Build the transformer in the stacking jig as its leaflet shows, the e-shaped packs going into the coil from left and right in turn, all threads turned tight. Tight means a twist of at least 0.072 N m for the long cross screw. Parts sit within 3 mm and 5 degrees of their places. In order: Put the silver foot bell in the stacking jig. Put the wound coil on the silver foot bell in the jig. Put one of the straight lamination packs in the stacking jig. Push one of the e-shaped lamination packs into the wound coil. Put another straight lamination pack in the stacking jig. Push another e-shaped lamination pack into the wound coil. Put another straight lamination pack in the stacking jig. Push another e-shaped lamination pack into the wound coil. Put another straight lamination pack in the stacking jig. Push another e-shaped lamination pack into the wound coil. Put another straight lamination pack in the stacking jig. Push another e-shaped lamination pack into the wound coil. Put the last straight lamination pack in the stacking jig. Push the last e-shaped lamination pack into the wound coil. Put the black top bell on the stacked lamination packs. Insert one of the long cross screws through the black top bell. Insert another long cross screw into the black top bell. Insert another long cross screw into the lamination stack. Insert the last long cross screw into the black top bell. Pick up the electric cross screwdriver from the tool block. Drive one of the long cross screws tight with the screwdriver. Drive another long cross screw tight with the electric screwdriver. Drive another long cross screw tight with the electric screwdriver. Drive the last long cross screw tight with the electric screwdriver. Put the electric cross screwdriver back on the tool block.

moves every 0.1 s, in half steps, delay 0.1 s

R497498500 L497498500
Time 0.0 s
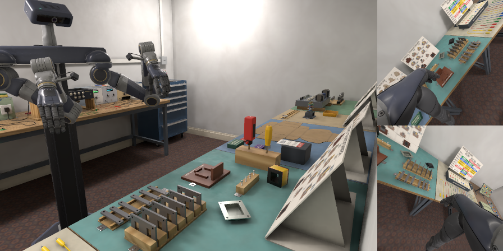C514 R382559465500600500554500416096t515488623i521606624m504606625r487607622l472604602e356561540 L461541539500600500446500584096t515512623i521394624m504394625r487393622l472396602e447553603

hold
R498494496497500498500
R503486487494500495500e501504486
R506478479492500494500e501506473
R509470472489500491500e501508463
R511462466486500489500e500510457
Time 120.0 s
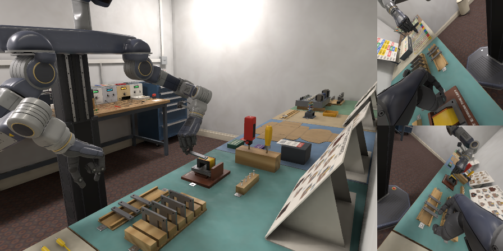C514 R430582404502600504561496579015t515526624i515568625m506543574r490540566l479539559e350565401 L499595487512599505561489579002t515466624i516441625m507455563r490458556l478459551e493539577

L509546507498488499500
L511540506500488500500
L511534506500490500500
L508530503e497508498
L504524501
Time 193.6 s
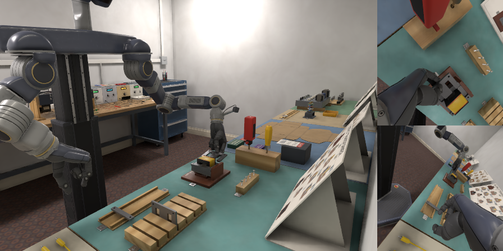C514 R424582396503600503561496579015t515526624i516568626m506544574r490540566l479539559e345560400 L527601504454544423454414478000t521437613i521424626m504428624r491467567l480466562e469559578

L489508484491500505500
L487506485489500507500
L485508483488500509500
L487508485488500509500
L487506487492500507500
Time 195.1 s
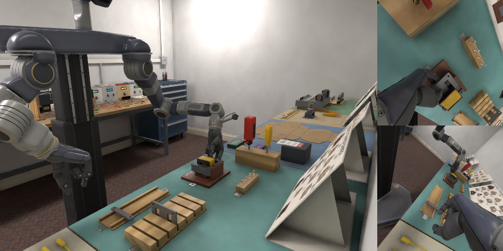C514 R424582396503600503561496579015t515526624i516568626m506544574r490540566l479539559e345560400 L522603498452530418462408489015t514448618i521417626m503419623r491467567l480466562e466565574

L499500502t504496498i500502499
Li500502499
Lt501498499
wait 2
L508498506516502505500e535476510
L519496512535502510500
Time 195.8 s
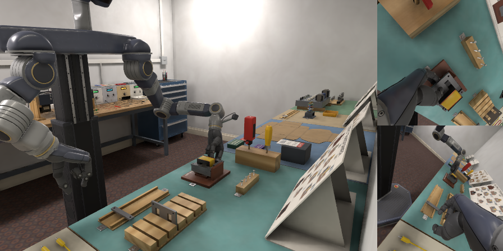C514 R424582396503600503561496579015t515526624i516568626m506544574r490540566l479539559e345560400 L523604498451531418462408488009t518444617i521421626m504420624r491467567l480466562e466565574

L525494514541502512500i500499500m500500501
L523494513540502511500
L514486508525500507500
L505480504509500502500
L492484497
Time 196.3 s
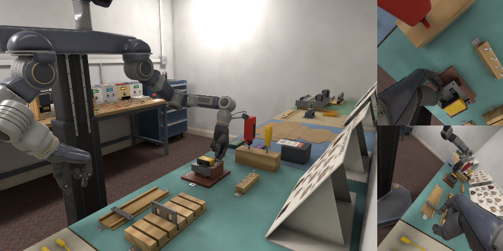C514 R424582396502600503561496579015t515526624i516568626m506544574r490540566l479539559e345560399 L528602501447550431470413461009t518444617i521420626m503419625r491467567l480466562e483554574

L484492488
L482498481
L484500478
L486500482m501501500e502500497
L487500485m501501499e503498500
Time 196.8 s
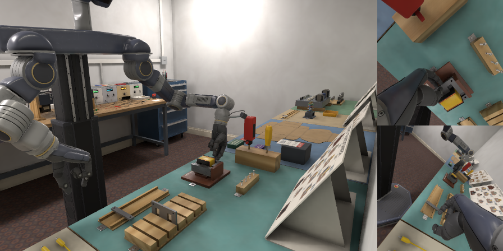C514 R424582396502600503561496579015t515526624i516568626m506544574r490540566l479539559e345560400 L525601497447550432469413461009t518444617i521420625m504419625r491467567l480466562e484554574

L490498490m502502499
L493498492
L495498496m500501500
Li499501499m499501500
Lm497501501
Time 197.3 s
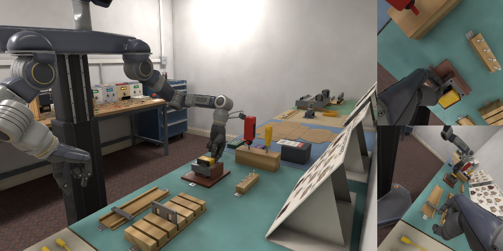C514 R424582396503600503561496579015t515526624i516568626m506544574r490540566l479539559e345560400 L523601495447550432469413461009t518444617i521420625m505420625r491467567l480466562e484554574

hold
R499500504 L500498503i500499501m497502501
R508510522 L511492516i501499501m499501500
R522522543 L523480533m501501499
R535534565 L527456546m502499499
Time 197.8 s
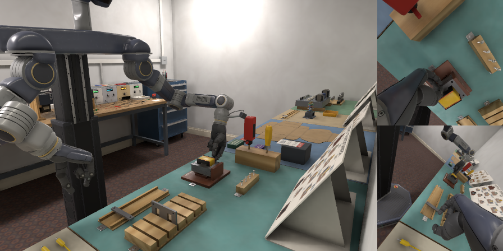C514 R425584399503600503561496579015t515526624i516568626m506544574r490540566l479539559e345561400 L525600497447549432469413461009t518444617i521419626m502421626r491467567l480466562e484554574

R543542584e520532526 L526434551
R547546592500502500500e524532528 L524420554501500498500m501499500
R547548592e528532529 L522420560
R545550588 L522444573505500496500
R541550578 L522472588508500493500e488466529
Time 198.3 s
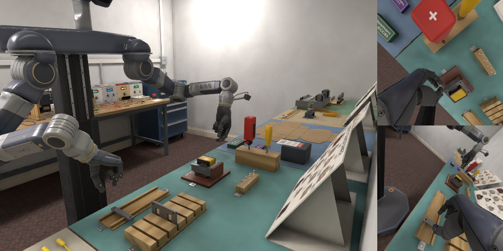C514 R438596422502600503562496578015t515526624i516568626m506544574r490540566l479539559e351570407 L532582512447551432468414460009t518444617i521420626m504420625r491467567l480466562e486545580

R528544555 L524492597511500493500e482470529
R514536531 L524504600511500493500e482478524
R504522511 L520508594510500490500e482482519
R500508503 L518508585509500492500
R497502500 L514504564508500493500
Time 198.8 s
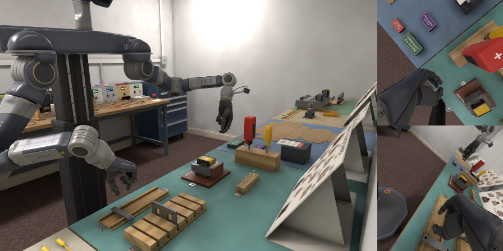C514 R444606433502600503562496578015t515526624i516568626m506544574r490540566l479539559e355574412 L539581538451561437462420452009t518444617i521420626m504420625r491467567l480466562e481537587

L508502542506500495500
L504500521
hold
hold
hold
hold
